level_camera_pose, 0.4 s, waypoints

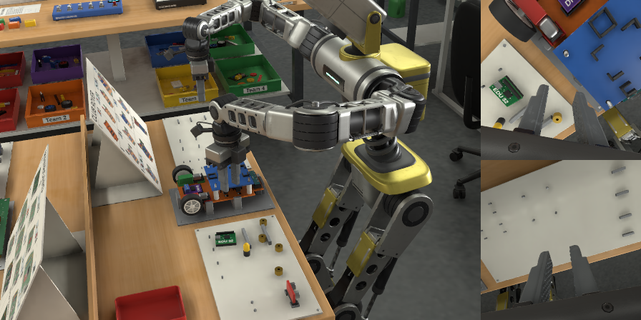R -156 797 1674, 0 100 0, -14 0 99, 23. L -66 849 1269, -1 100 0, 65 0 76, 30. Base. Camera 948, -2 53 85, 100 5 0
R461699668500600500486500599023 L483712567499600500565500576030 B500500500

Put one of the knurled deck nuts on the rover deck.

L494720550500600500513500599030
